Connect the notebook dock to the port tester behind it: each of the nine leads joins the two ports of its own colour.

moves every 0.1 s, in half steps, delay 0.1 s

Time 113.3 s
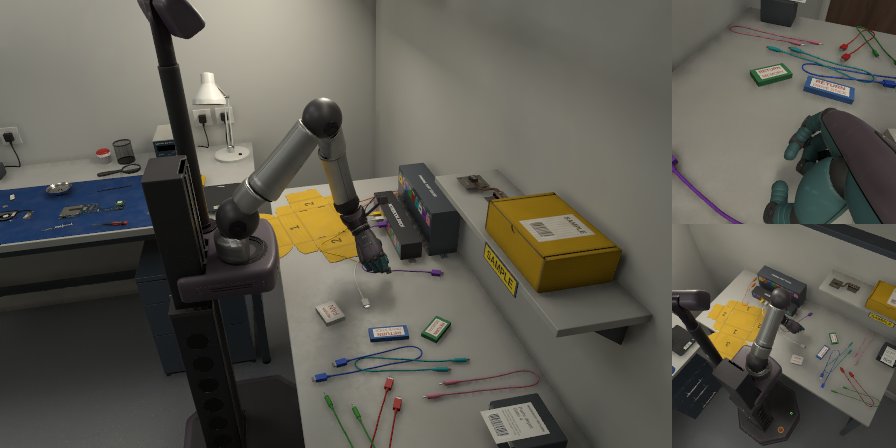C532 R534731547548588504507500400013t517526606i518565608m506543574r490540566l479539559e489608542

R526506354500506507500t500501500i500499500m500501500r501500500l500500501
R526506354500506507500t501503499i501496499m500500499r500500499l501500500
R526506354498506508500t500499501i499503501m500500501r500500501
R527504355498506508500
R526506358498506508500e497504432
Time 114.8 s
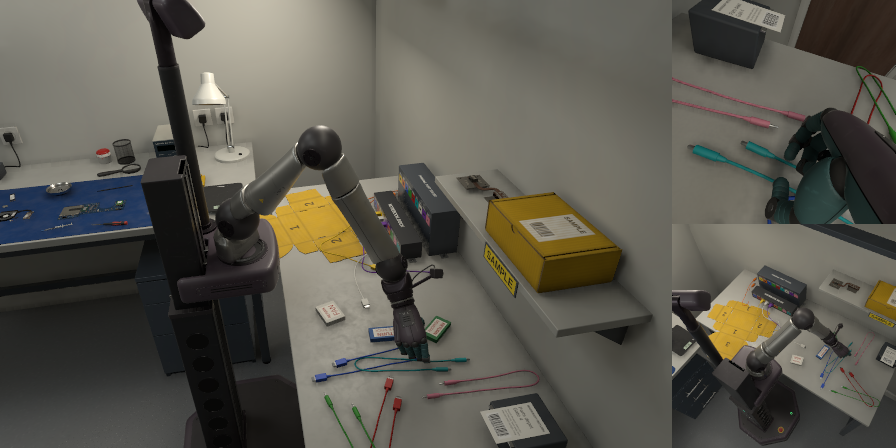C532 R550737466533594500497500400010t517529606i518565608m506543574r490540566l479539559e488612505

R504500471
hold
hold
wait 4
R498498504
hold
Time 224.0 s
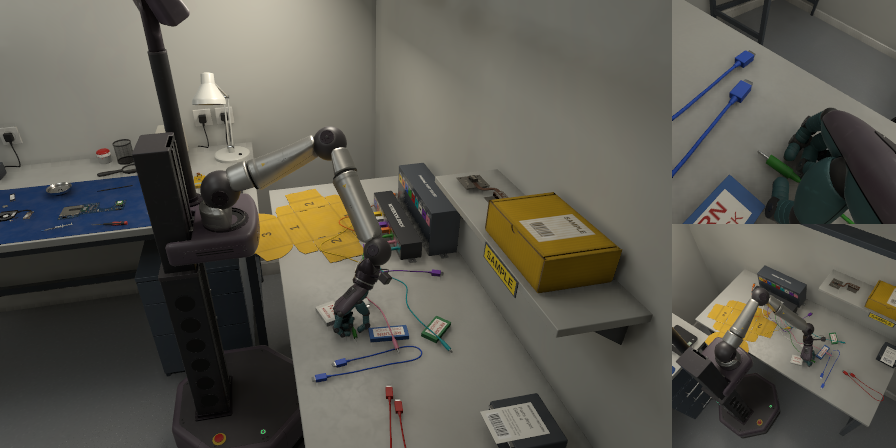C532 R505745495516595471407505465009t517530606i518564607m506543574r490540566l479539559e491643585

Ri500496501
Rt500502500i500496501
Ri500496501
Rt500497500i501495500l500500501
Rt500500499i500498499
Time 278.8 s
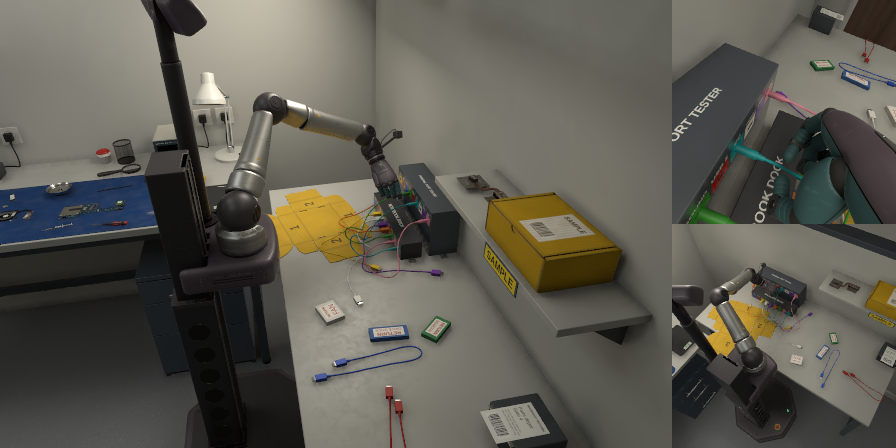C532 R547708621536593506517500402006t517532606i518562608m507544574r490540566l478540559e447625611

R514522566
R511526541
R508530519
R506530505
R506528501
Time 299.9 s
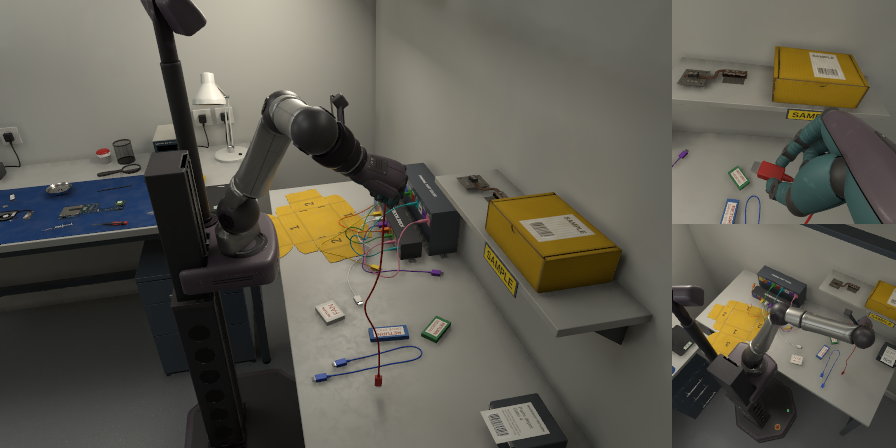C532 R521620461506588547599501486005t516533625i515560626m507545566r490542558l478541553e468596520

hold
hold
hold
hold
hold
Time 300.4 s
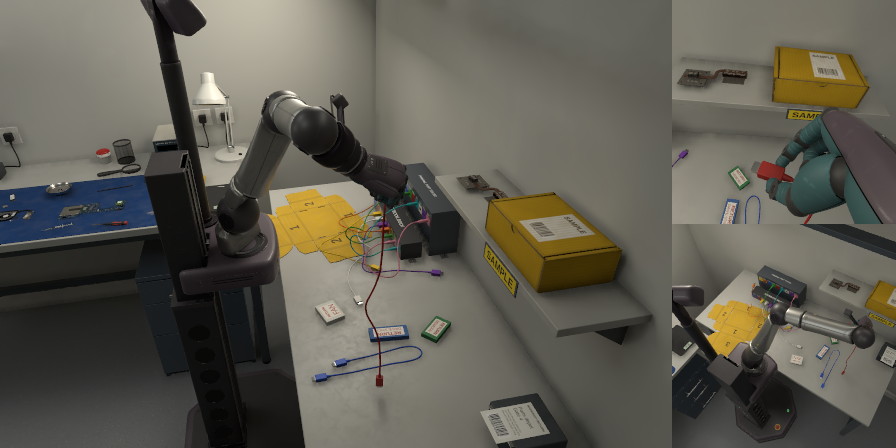C532 R521620461506588547599501486005t516533625i515560626m507545566r490542558l478541553e468596520

hold
hold
hold
B499502500
B496511500
B491525500
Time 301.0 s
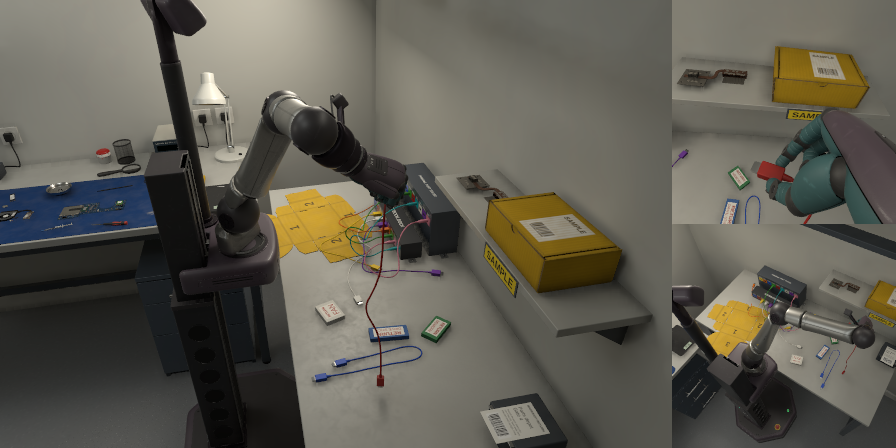C532 R521620461506588547599501486005t516533625i515560626m507545566r490542558l478541553e468596520

B486539500
B481550500
B479556499
B479556499
B482549499
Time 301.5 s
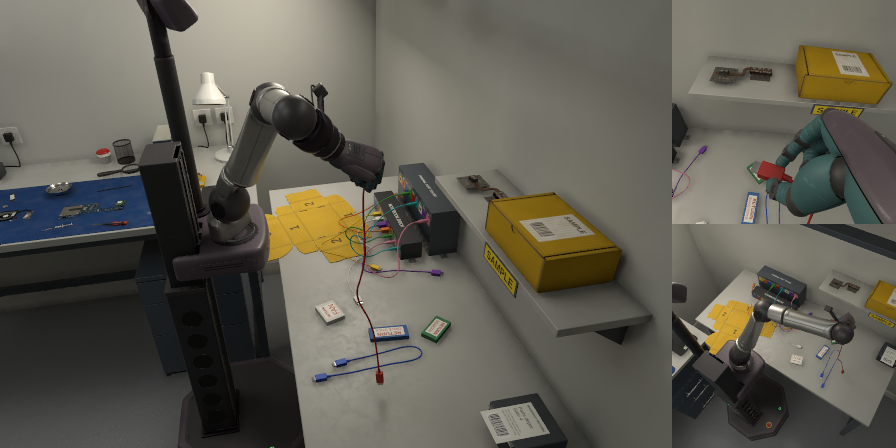C532 R511619480506588547599500486005t516533625i515560626m507545566r490542558l478541553e457596539

B486538500
B492524500
hold
hold
hold
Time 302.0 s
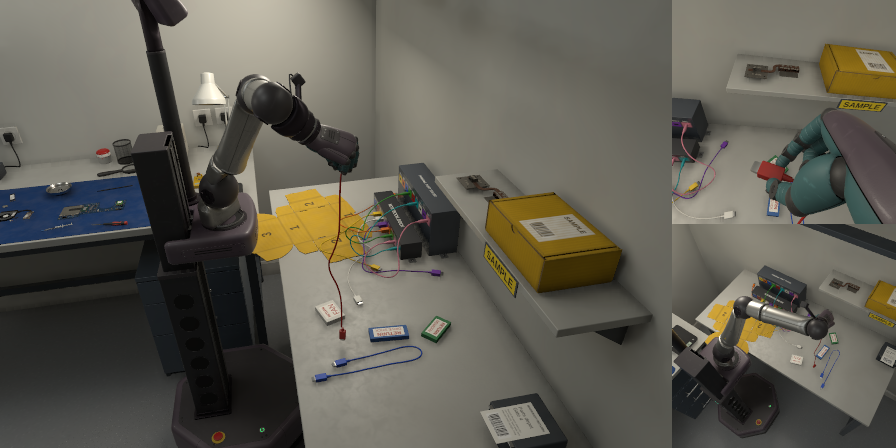C532 R501619496506588546599500486005t516533625i515560626m507545566r490542558l478541553e448596554

R499500498
hold
hold
hold
hold
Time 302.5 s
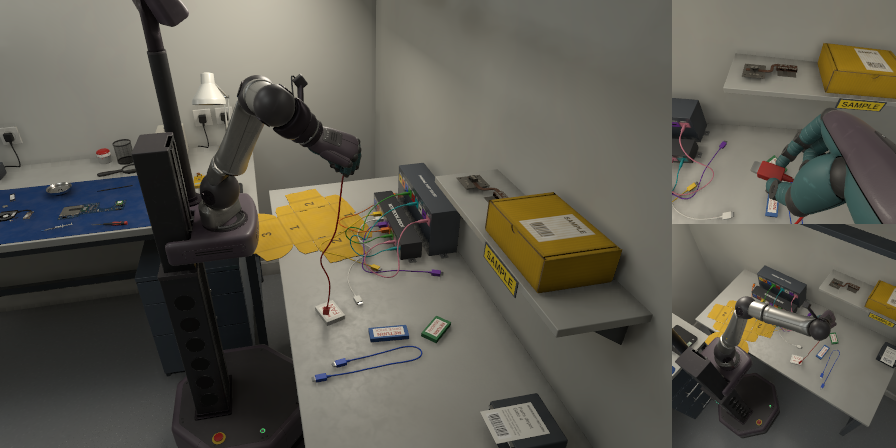C532 R502620494506588547599500486005t516533625i515560626m507545566r490542558l478541553e449596553

hold
Re508504502
Re516508501
Re526514502
R497500507
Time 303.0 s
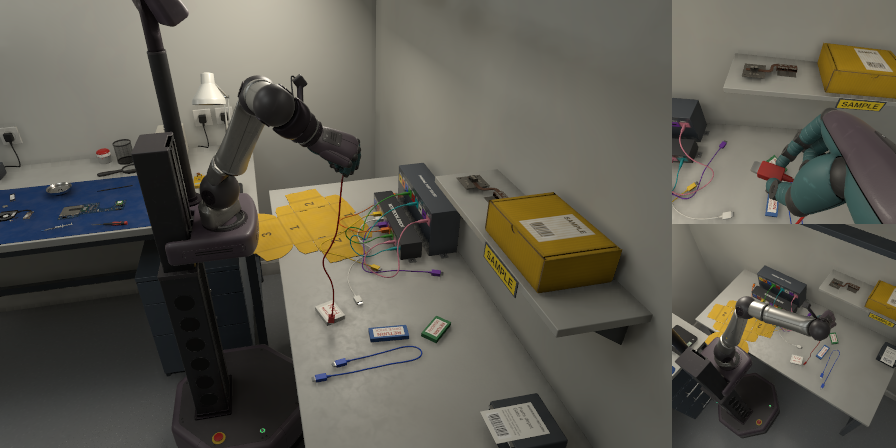C532 R502620494506588547599500486005t516533625i515560626m507545566r490542558l478541553e450597554

R495500518500498500500e519508516
R492500537502496499500e508496536
R486498565502494499500
R484500593504492499500
R481500620504492499500
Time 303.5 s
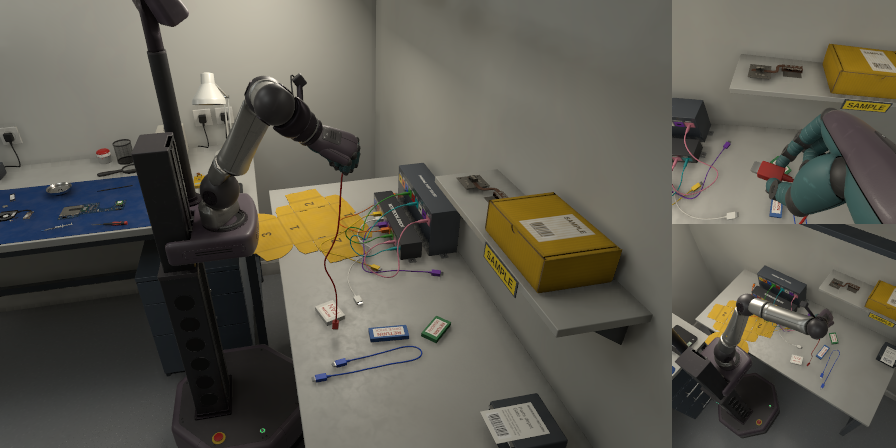C532 R501620499506588547599500488005t516533625i515560626m507545566r490542558l478541553e452597558

R480502633504490499500
R478502634504490499500t500508498i501491498
R478502627504490499500t500510497i502490497m500500499r500501499l501500499
R478504612504490499500t500511497i502489497m500500498r500501498e392470565
R481504600504492499500t501512497i502487496l500501498e411482554
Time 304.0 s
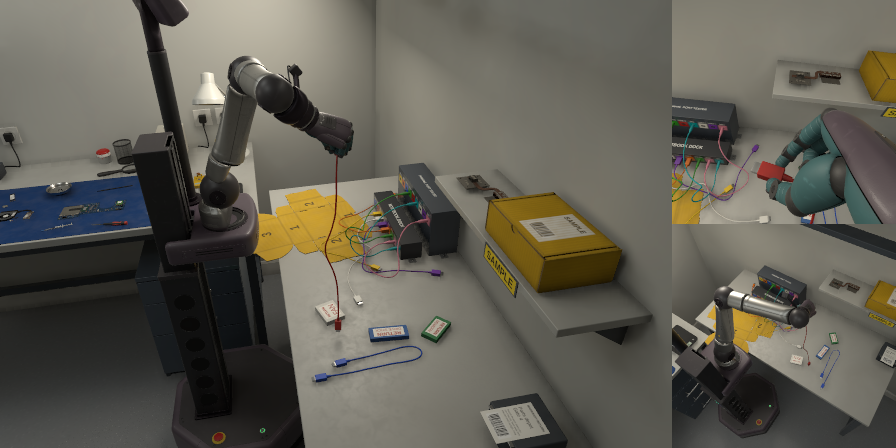C532 R498620523503587550600500493005t516533625i516560626m507545565r490542558l478541553e437589577

R484506593504492499500t501513497m500500498e438492555
R486516597504492502500t501511497i502489496
R484528611504492502500t501508498i501493498
R482548619503494501500t501507498m500500501r500500501l501500501
R481566620504496499500m500500502l501499501
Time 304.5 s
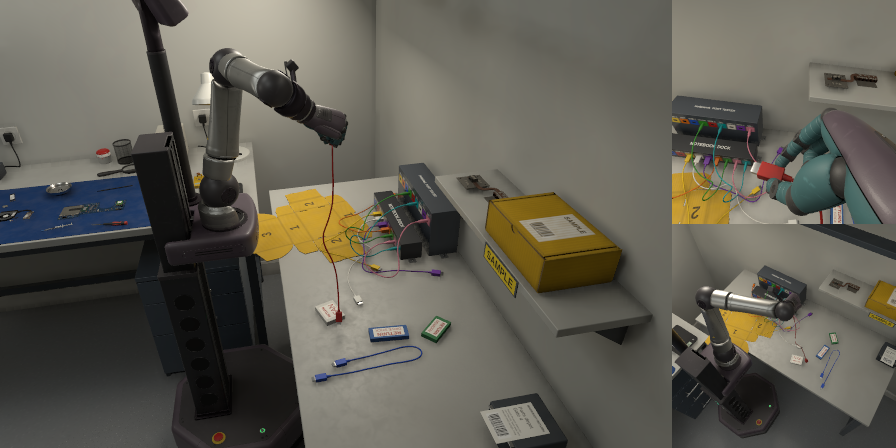C532 R495623543500585552600500498005t516533625i516560626m507545563r490543557l478542551e426588591

R479580614t500508497i501491497e516552625
R478592610t500507498i501492498e504554616
R478598605e494558611
R480600606503500501500t501507498i501493498m500500501r500499501l500500501
R479602604
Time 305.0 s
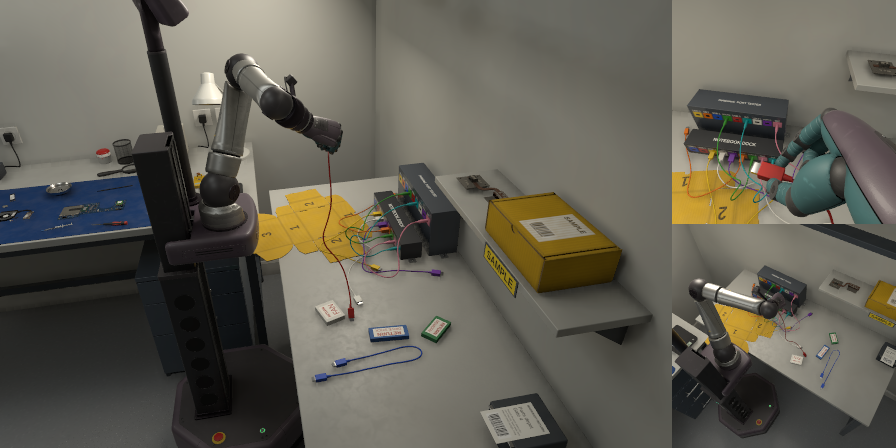C532 R491638566500584554600500500005t516532625i515560626m507545565r490543558l479541552e430598615

R479602604503500501500
R483602602503502501500
R485602602503506501500
R492604602503514501500
R499606600502522499500e427612599
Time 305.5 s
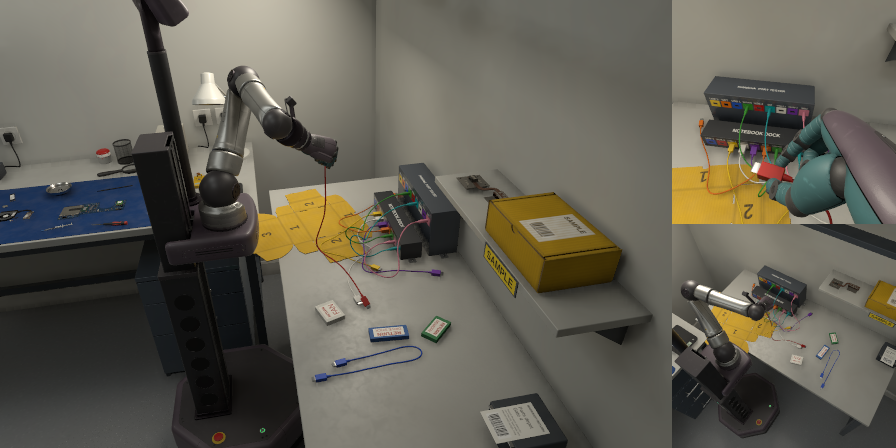C532 R488658587500583555600500499005t516532624i515560626m507545566r490542559l478541553e425612635

R506608598502530499500
R510608595502536499500t501508498i501492497
R511610594503540498500t501510498i502490497r500501499l500500499
R513610593503542498500t501511497i502489497m500500499r500501498
R512606591503540498500t501513496i502488496m500500498l500501498
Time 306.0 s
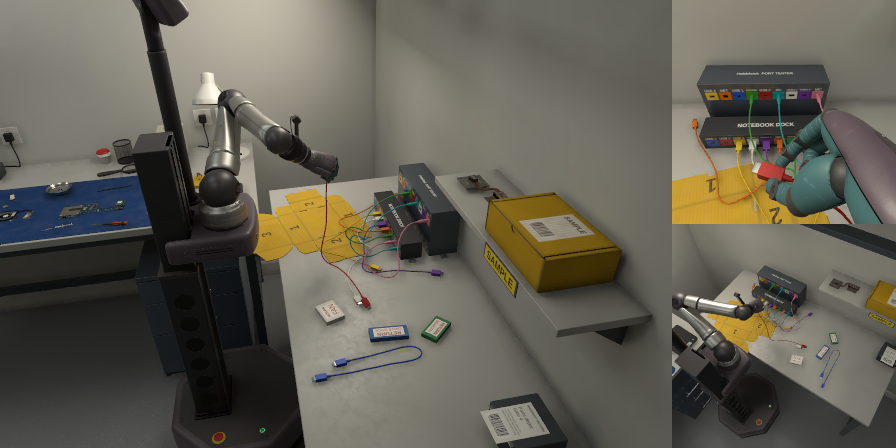C532 R490679607511583555598500480005t516532625i516560626m507545566r490542558l478541553e408636654

R514602587503540498500t501513496i502486495e347636503
R514594580503538498500t501514496m500500498e356530468
R514584573502534499500r499501499e383414439
R512574567502530499500e427336422
R511570563502530499500e477318421
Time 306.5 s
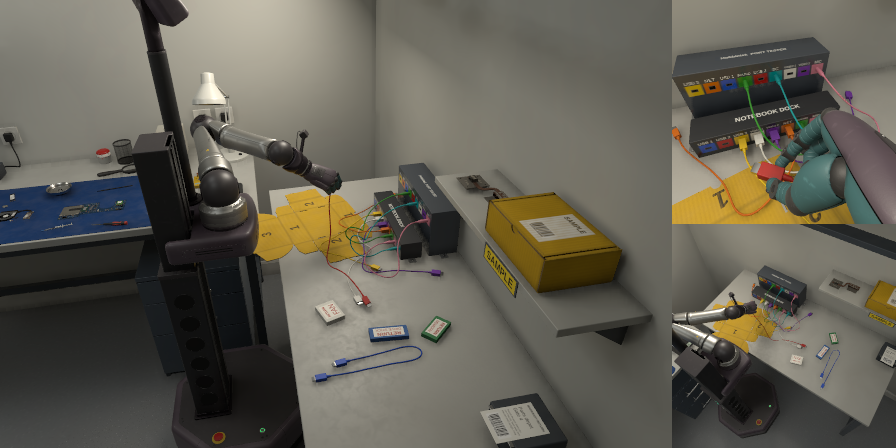C532 R493699624526581552590500455004t516533625i516560626m507545563r490543556l478542551e380653654

R514570563501536497500e523334428
R517568561502542499500e558362443
R521562551500546500500
R523552540500550500500
R525544533501552497500t502512496i502488496e585456493
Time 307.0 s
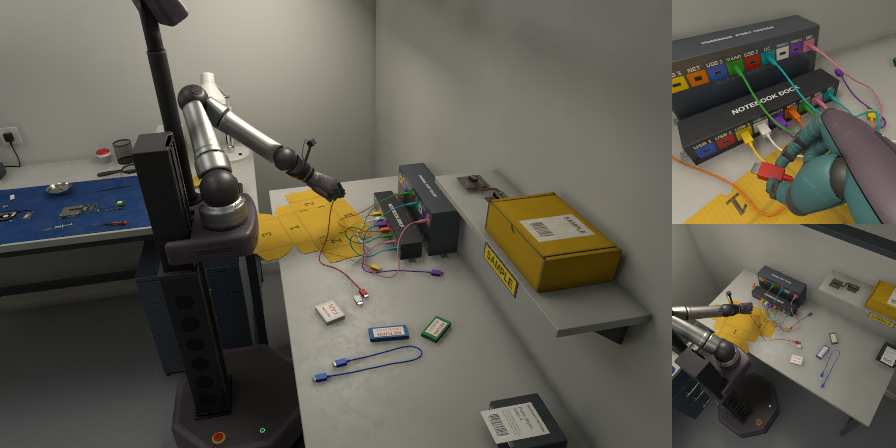C532 R497713635539580545576500435004t516533625i516560626m507545563r489543556l478542551e383624642

R526540531501552497500t501508498i501492498e571490512
R525542529502552499500t501507498i501493498m499500501r500499501e556522529
R525542526502552499500m499500502l501499501e548542538
R525544526502552499500r500499502e542554544
R525542526502550499500m500500502l501499502e539562543
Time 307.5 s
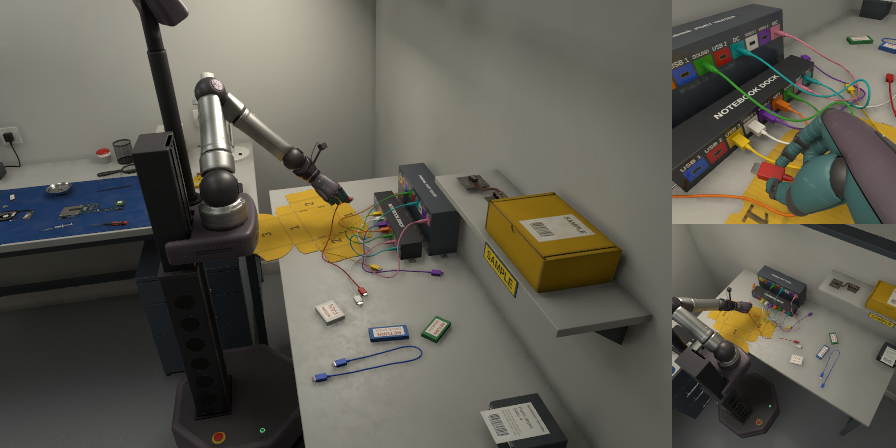C532 R503722641553579530549500413005t516533625i516560626m506545564r490542557l478542551e397621644

R524540525500546500500e532566543
R519532521500538500500e528562537
R515524514500528500500e518552529
R508516509501518502500e508536519
Re505522511
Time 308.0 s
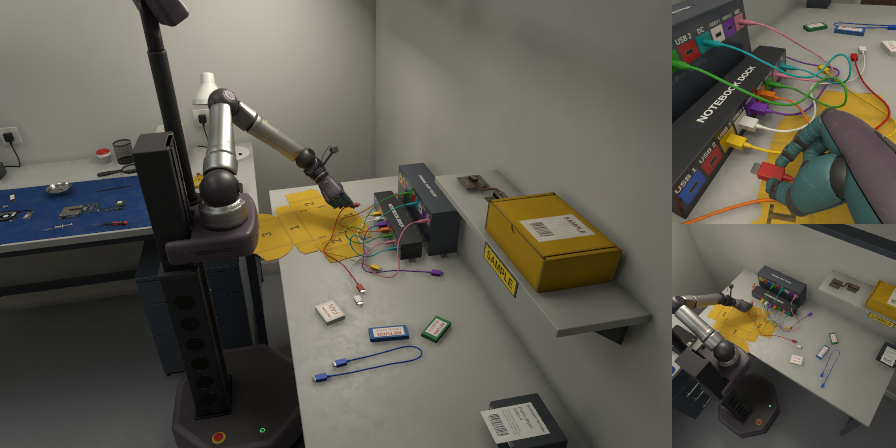C532 R508729646560579513522499402005t516533625i516560626m506545565r490542558l478541553e403633652

hold
hold
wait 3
R501498497
R501496494
hold
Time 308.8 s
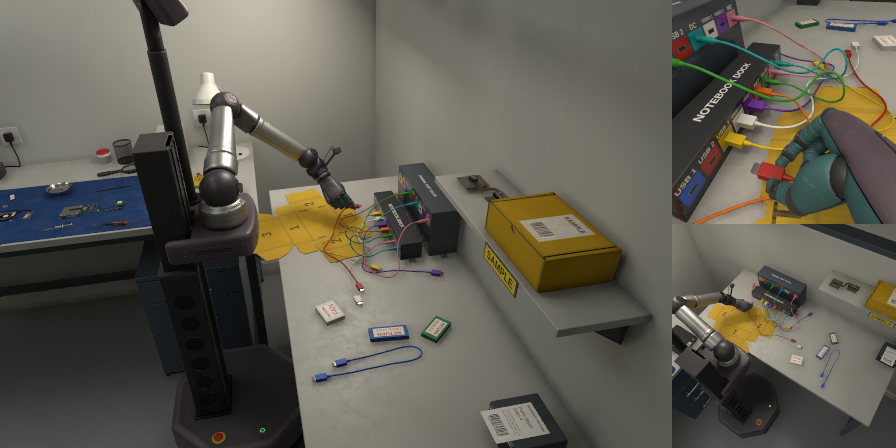C532 R508730646560579511518500402005t516533625i516560626m506545565r490542558l478541553e403635653

hold
R501498497501500497500
hold
hold
R499498498500500500500
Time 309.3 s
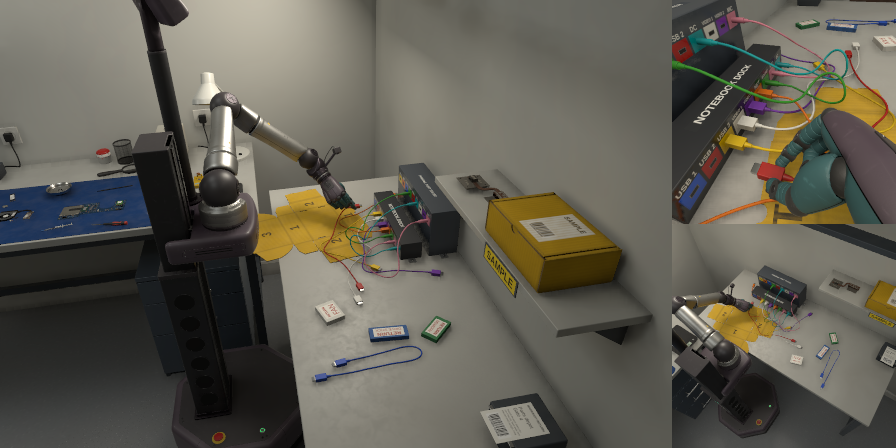C532 R509730646561579511518500402005t516533625i516560626m506545565r490542558l478541553e403636653

R501500497
R512504499
R526510502e515528511
R549518505498500501500
R563522507
R563522507497498499500
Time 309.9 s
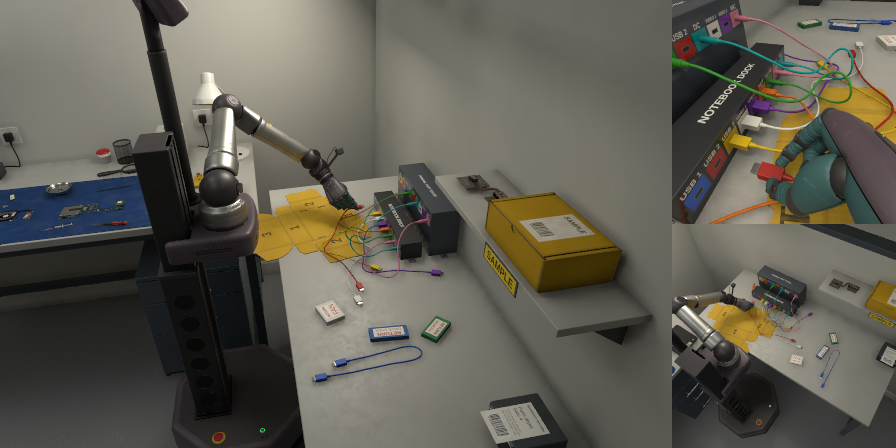C532 R512731646561579511518500402005t516533625i516560626m506545565r490542558l478541553e405638654

R551518507
R531512503
R513504501500500500500
hold
R499498498
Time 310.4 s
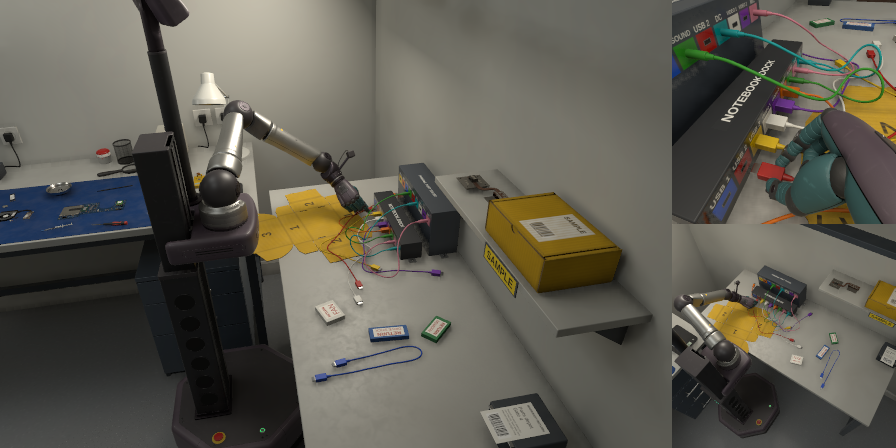C532 R521735648560579510518498402005t516533625i516560626m506545565r490542558l478541553e413644656

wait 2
R504498499501502502500
R511498502501504504500
R516498501
R516498501
R513498501
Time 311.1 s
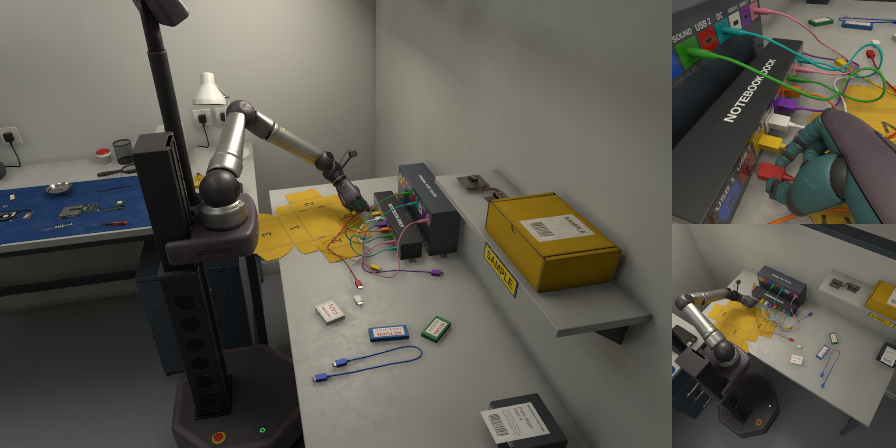C532 R523735648559580509517499401005t516533625i516560626m506545565r490542558l478541553e415644656

R510498500
hold
Ri501492497
Rt502509498i502490497l500500499
Rt502510497i502489496m500500499r500501499l500501499
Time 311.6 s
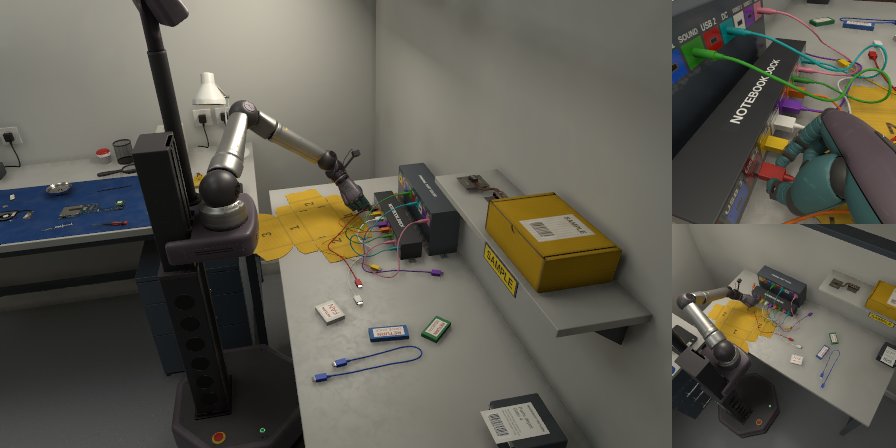C532 R525735649559580509516499401005t516533625i515560626m506545565r490542558l478541553e417644656

Rt502511497i502488496m500500498r500501498l500501498
Rt503513497i502487496
Rt503517495i503483494
R502500499500502500500t504528489i505473488l501500500
Rt505534484i506466482
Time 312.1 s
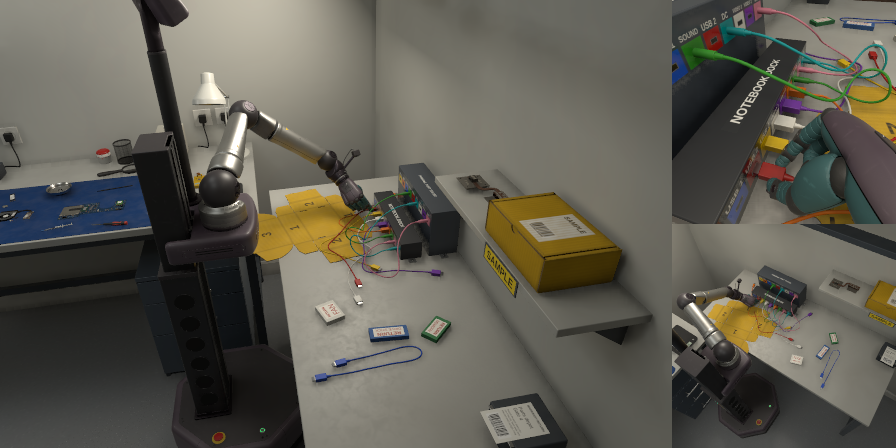C532 R525735649559580509516499401004t516533625i516560626m506545564r490543557l478542551e417644656

R504500499
R504498499500502500500t506534484i507466482m500500499
R506498501
R507500500501504497500
R507502500501504494500
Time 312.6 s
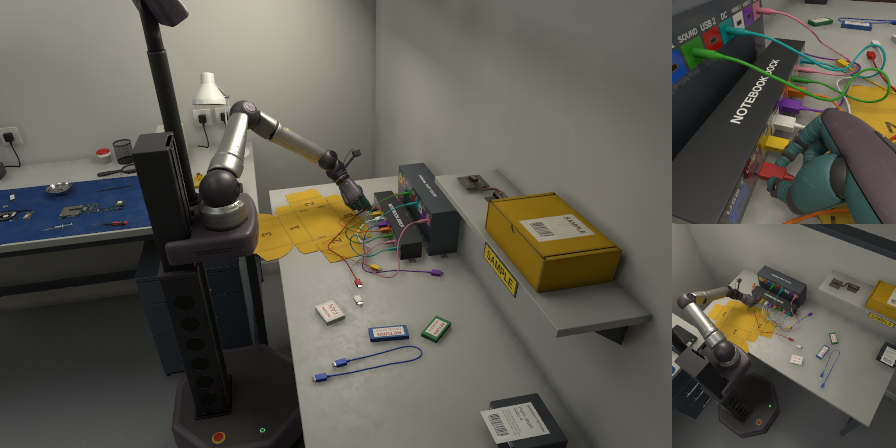C532 R525735649559581508515498401003t515534624i516559625m506545563r490543557l478542551e418644656

R508502502503504491500
R508504502504504488500
R508504502504502485500e477540513
R507506500503502483500
R508504502503500486500
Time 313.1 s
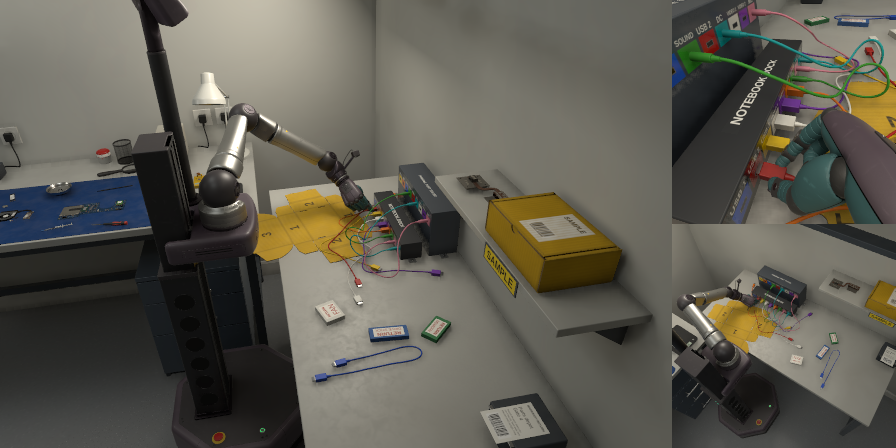C532 R525735649563577507512499401003t515535624i516560625m506545563r490543557l478542551e416648657

R508504502502500489500e482534510
hold
hold
hold
hold
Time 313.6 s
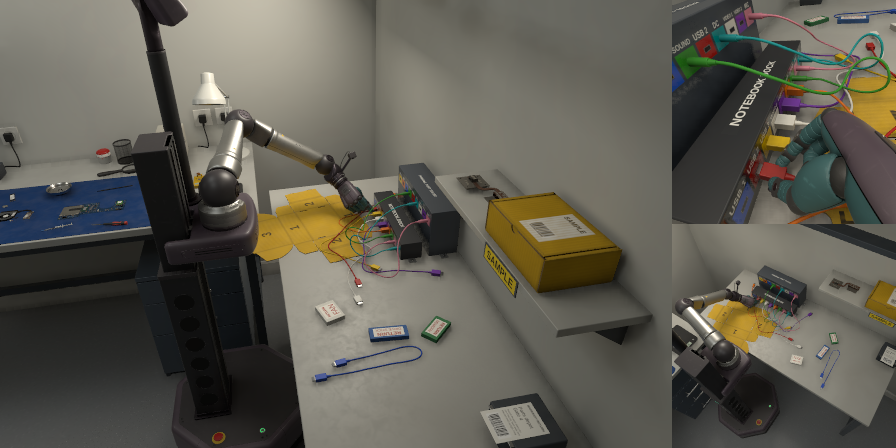C532 R525736649568573508512499401003t515535624i516560626m506545563r490543557l478542551e412653659

R510496500498500511500
R513492501496500522500
R516490501494500533500
R518488502493500536500
R518488502494500538500t508533484r500500499l500500499
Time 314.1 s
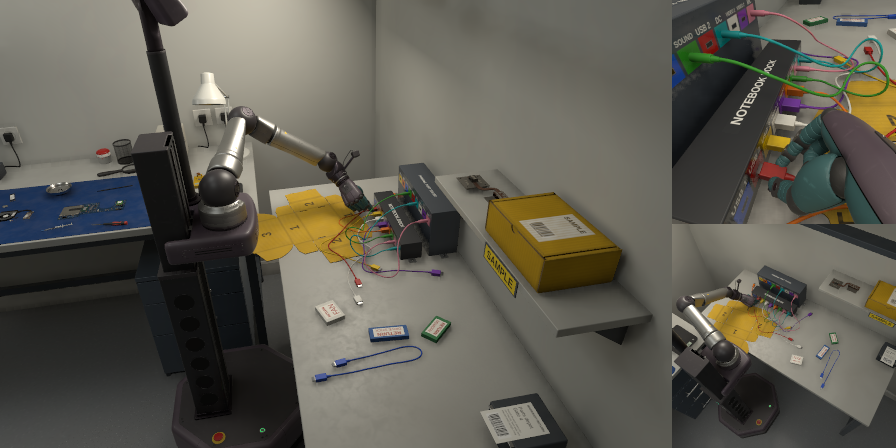C532 R525735649561579506512499401003t515535624i516560626m506545563r490543557l478542551e416649658

R518488502495500535500
R516492501496498527500
hold
hold
hold
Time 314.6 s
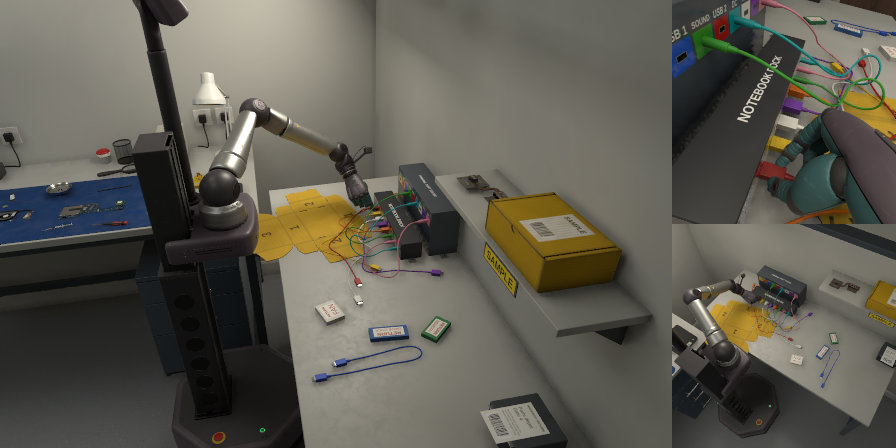C532 R527734649543590503512498401003t515535624i516560626m506545563r490543556l478542550e427642654

hold
R506502498503500483500
R503506498506500469500
R502510499508500458500
R502512499507500457500
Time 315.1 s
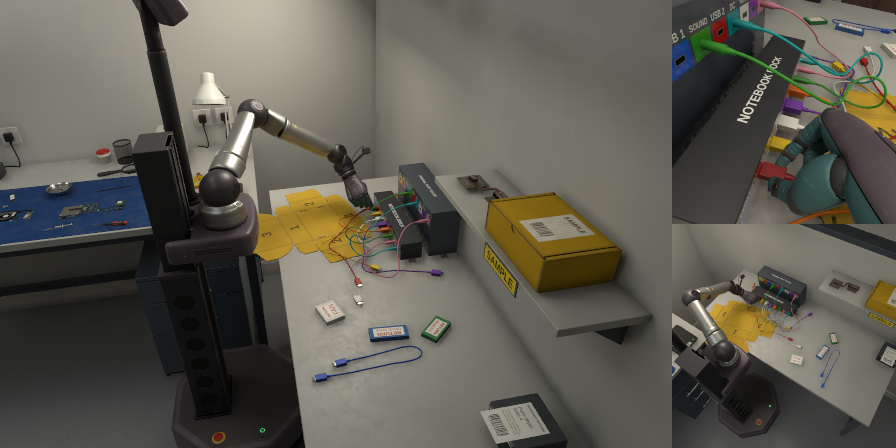C532 R527734649550587504512498401003t515535624i516560626m506545563r490543556l478542550e425643655

R504510499506500467500
hold
hold
hold
Rt509533484
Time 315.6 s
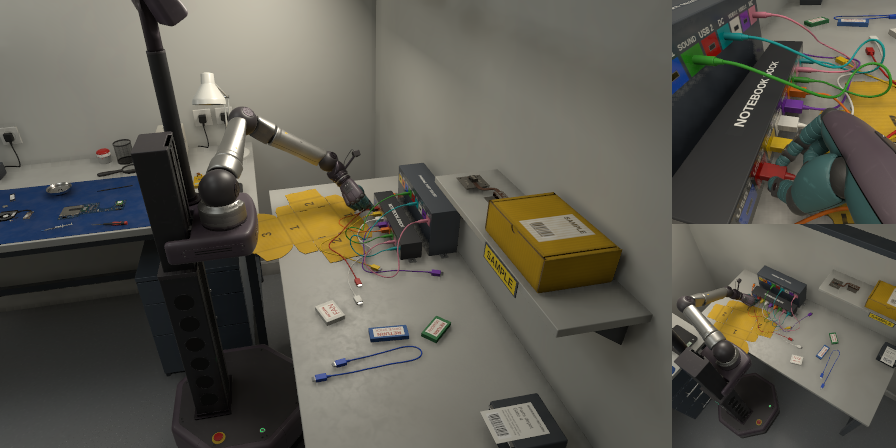C532 R526735649564577507512499401003t515535624i516560626m506545563r490543556l478542550e416650658

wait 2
R504504499
R501502497
R496502498
R495502496t506526489i505473488
R495502496t502509497i502491497
Rt499499500i499501500
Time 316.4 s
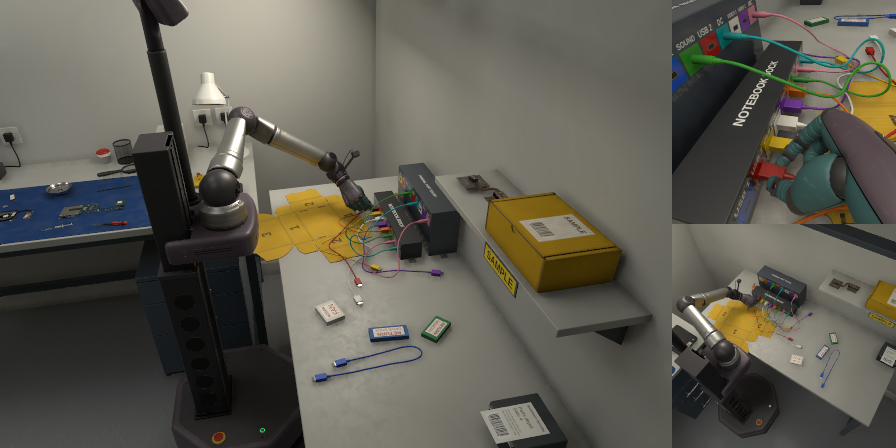C532 R526735649564576507512499401003t516535624i516560626m506545563r490543556l478542550e415650658

Rt499497500i499503500
Rt499496500i499505500
Rt499495500m500499505r500500503l500499503
Rt499497500i500502500m500499504r500499504
Rm500499508r500498507l501498506
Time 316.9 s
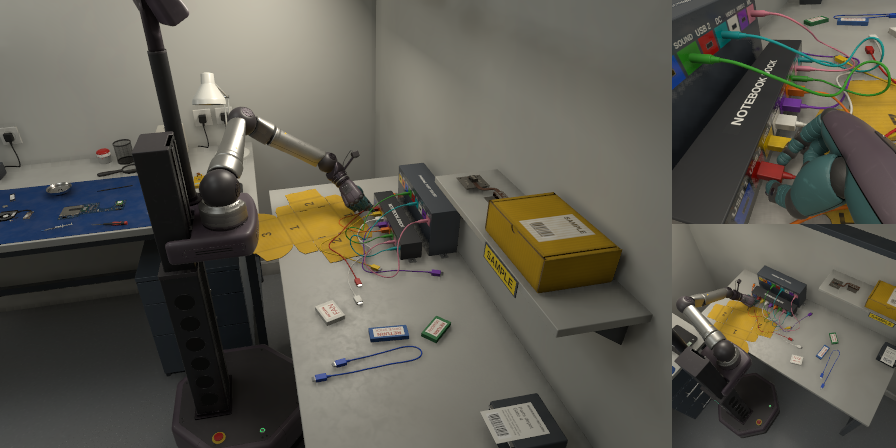C532 R526736649564576507512499401010t516530624i515565626m506544564r490543556l478541551e415650658

Rr500499504l501499503
R497490499m500501504r500500504
R494482499t500501500m500500502r500500502l500500502
R485470496500498500500m500500502r500500502
R473460492499496503500m500500502r500500502
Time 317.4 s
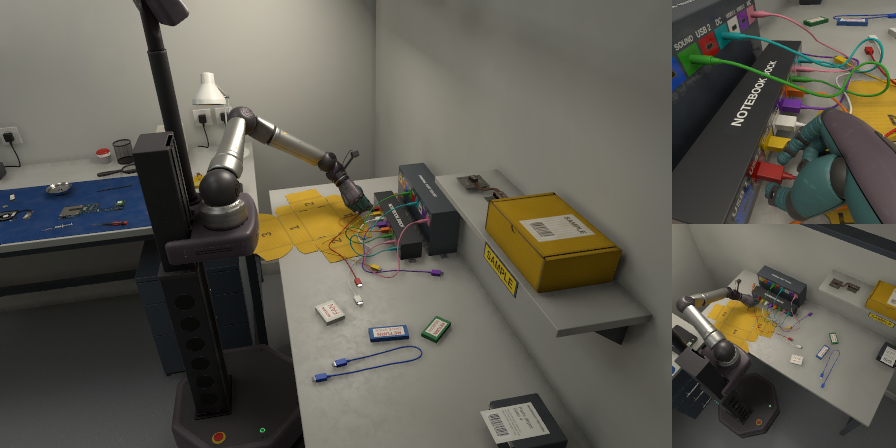C532 R526735649564576507512499401012t515528624i515566626m507544572r490541563l478540556e414650658

R454454490501494504500m500500502l500500502
R442456486502492506500r500499501
R442466486501492504500r500499501
R452476487501494504500l501500501
R470486492499496503500
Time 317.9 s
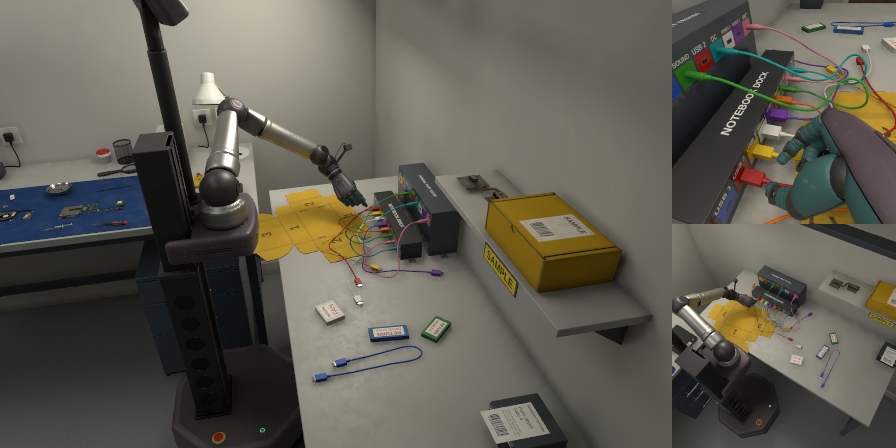C532 R518727648562578510516500401010t515529624i515566626m507543574r490540566l478539559e407641655

hold
R493496497
hold
hold
hold
R493496490500504500500
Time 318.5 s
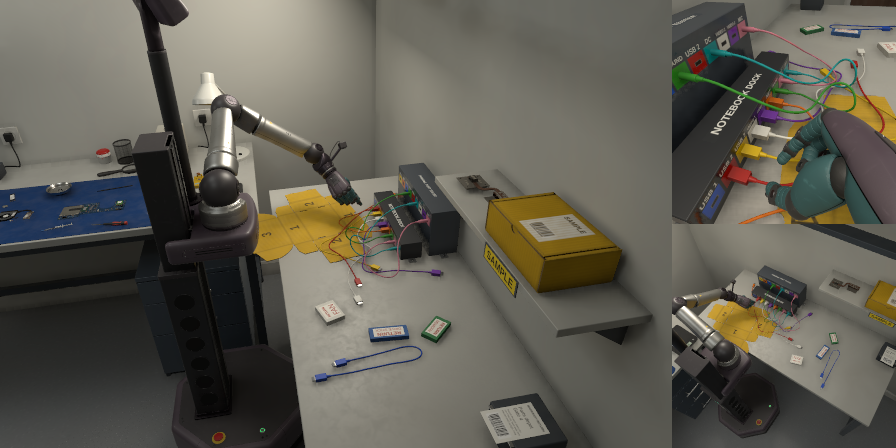C532 R514726647561579510517500402010t515529624i515566626m507543574r490540566l479539560e403638654

R484494480501508502500t500499500
R468488461499516503500
R453482442501526504500t500498500i500501500
R437478422499536506500
R424474407500542507500
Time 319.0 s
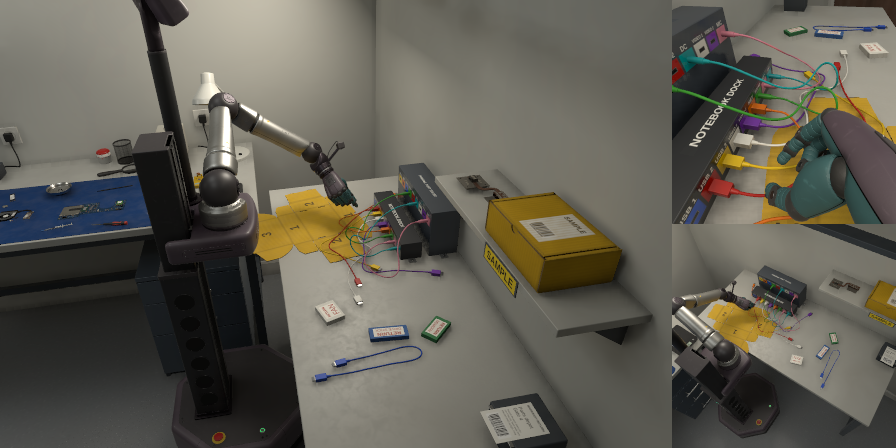C532 R509724641560580505508500400012t515528624i515566626m507543574r490540566l479539560e402636653

R420474397500546507500
R422474393500548507500t500499500
R435480392500550507500e495478486
R451486390502550506500e509492496
R470494389502550506500
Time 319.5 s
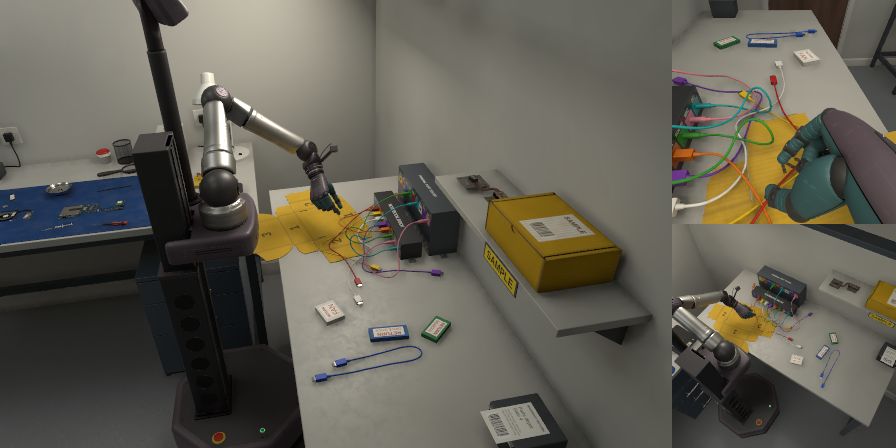C532 R495719621555582487477500403014t515526624i515566626m507543574r490540566l479539560e398629649

R486500388501550504500
R496506389501550504500
R503508388502550503500
R505508387502550503500
R507508386502550503500
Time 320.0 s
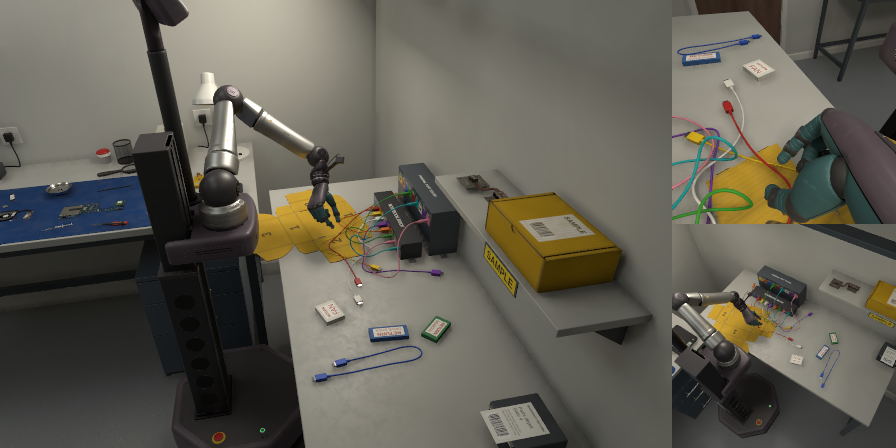C532 R492720599546584471446500416014t515526624i515566626m507543574r490540566l479539560e408629650

R509512389502550503500
R516514392502550503500
R524522396504550502500
R536526400504550502500
R545534406503550501500
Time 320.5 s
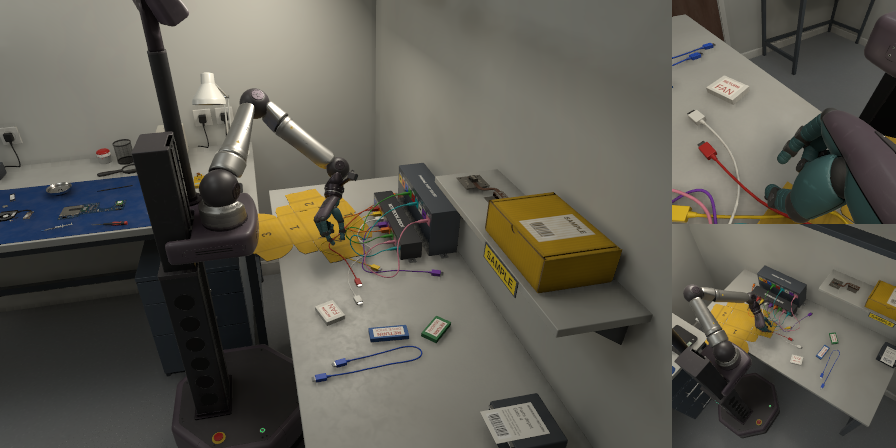C532 R495723577532586459421500438014t515526624i515566626m507543574r490540566l479539560e429632649

R553536411503548501500
R552536421501544502500
R549534430503538501500
R536526446503530501500
R524518461502522499500
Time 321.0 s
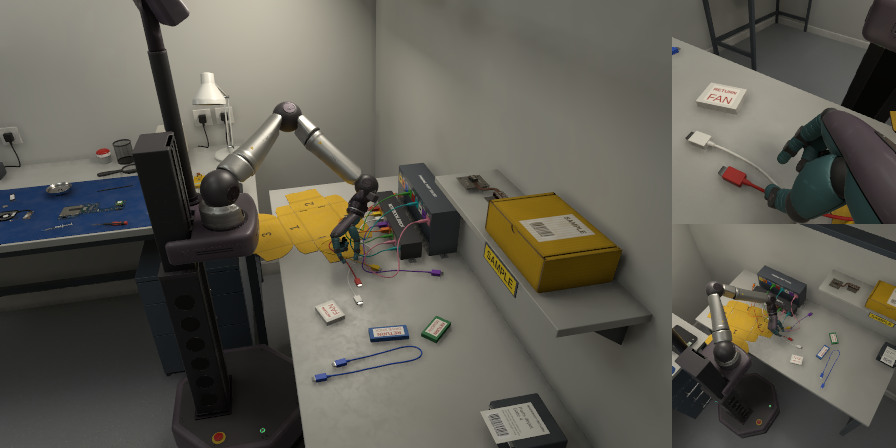C532 R504730561517586453406499465014t515526624i515566626m507543574r490540566l479539560e456642641

R513510477
R506504488
hold
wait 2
R500504490
R504512481
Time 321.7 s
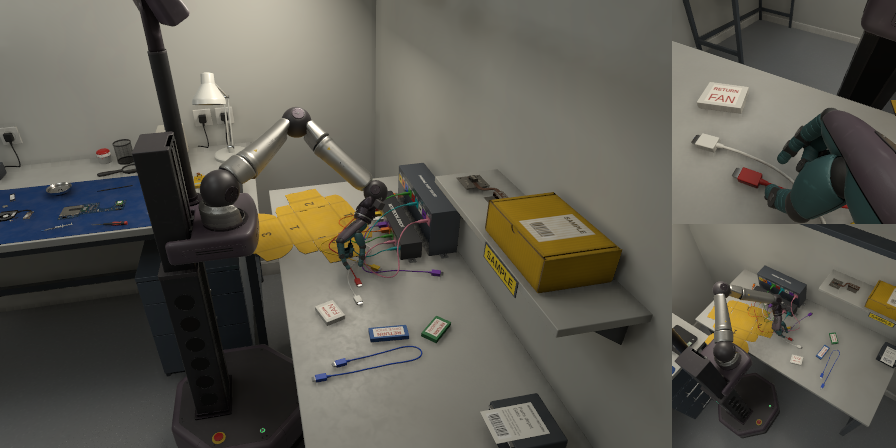C532 R507732558514586452404500472014t515526624i515566626m507543574r490540566l479539560e463645637

R507524468
R512534460
R510538464500498500500
R506536477
R501530487
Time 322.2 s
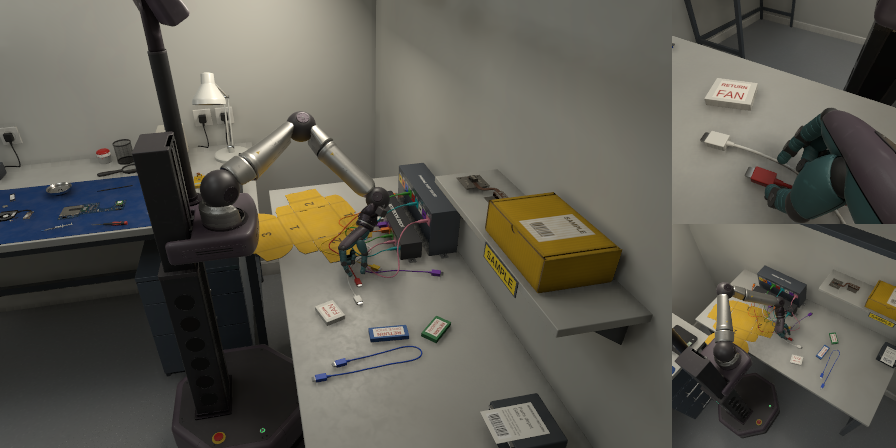C532 R509736553514586452404500472014t515526624i515566626m507543574r490540566l479539560e468649634

R498520494
R498512497
hold
hold
Rt500505500i500494500
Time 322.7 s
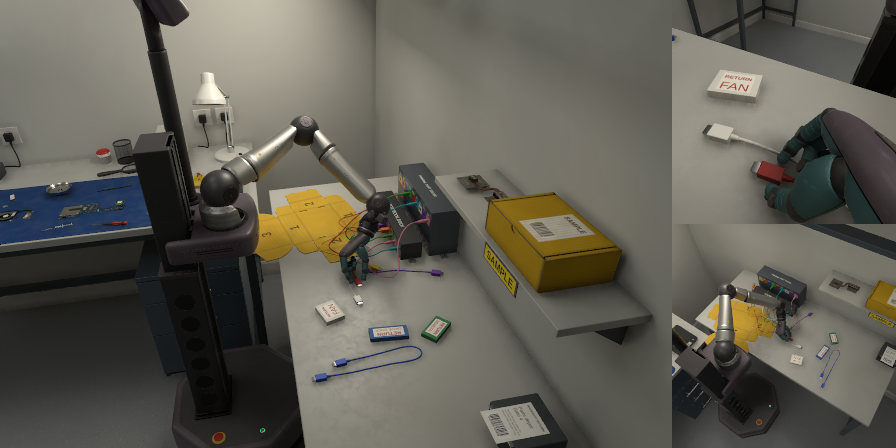C532 R509741551514586452404500471014t515526624i515566626m507543574r490540566l479539560e469651634

hold
Rt499505500i500493500
Rt499505500i500493500
Ri501492500
Rt500504499i501494498
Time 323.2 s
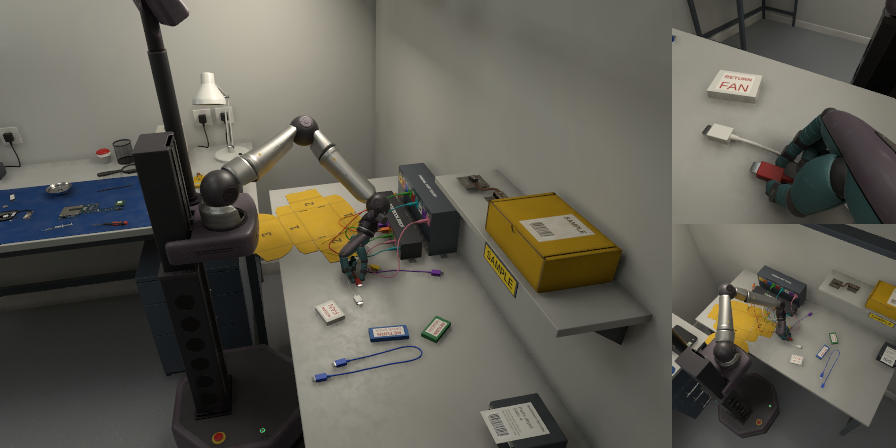C532 R509740551514586452404500471006t515531625i515560627m507543574r490540566l479539560e469651634

Rt501509497i502489496m500500498r500500498l500500498
R501502497t501516495i503484493m500500497r500500497
Rt501517494i503483493m500500497l501500497
R499496498t501517494i503482493m500500497r500500497
R498490497m500500497r500500497l501500498
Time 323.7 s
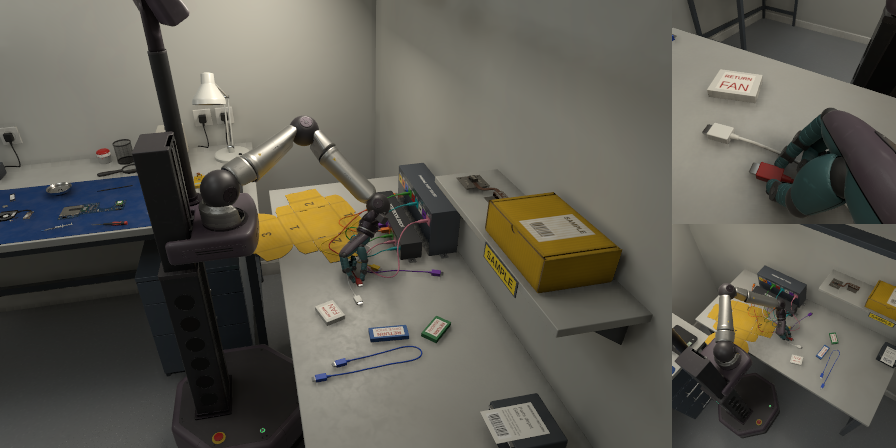C532 R509741551514586452404500471004t516532624i516558626m507543571r490540563l479539557e469651633

R498482497t501515496i502485495m500500497r500500497l500500498
R498476497t501510498i501490497m500500497r500500497l500500498
R499474498t501509498i501491497m500500497l500500498
R499476498m500500497r500501498l500501498
hold
